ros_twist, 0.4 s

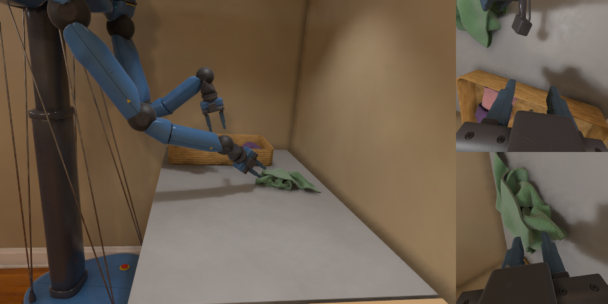R 704 50 863, 69 43 -58, -49 -30 -82, 30. L 512 147 1017, 27 4 -96, -95 -13 -28, 50. Base. Camera 564 -1198 1306, 0 96 -28, 100 2 6

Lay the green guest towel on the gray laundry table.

right_twist: {linear: {x: 0.053, y: 0.031, z: -0.003}, angular: {x: 0.00, y: 0.00, z: 0.00}}
right_gripper: {position: 0.000}
left_twist: {linear: {x: 0.000, y: 0.000, z: 0.000}, angular: {x: 0.00, y: 0.00, z: 0.00}}
left_gripper: {position: 0.050}
cmd_vel: {linear: {x: 0.000, y: 0.000}, angular: {z: 0.000}}
